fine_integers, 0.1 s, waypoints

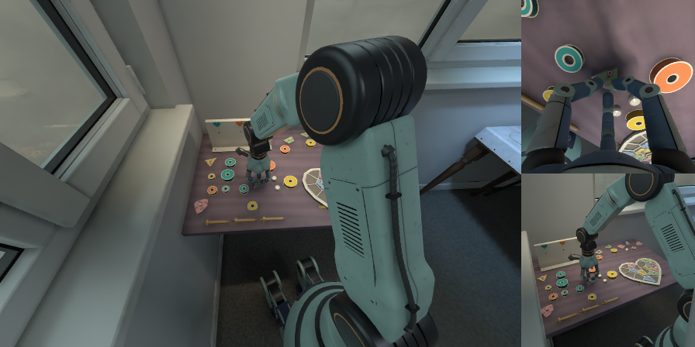R 453 42 40, 0 0 -100, 14 -99 0, 18, tips 0 -17 147, 14 9 146, -15 8 147. Base. Camera 53 184 632, 57 -21 -79, -35 -94 0
45322,4206,3975,-31306,-2188,-7,1778,0,-1710,14659,1417,851,14631,-1489,826,14667,0,0,0

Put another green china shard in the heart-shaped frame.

45284,4211,2231,-31305,-2193,-38,1824,0,-1714,14656,1375,781,14674,-1425,814,14619,-31,-24,1
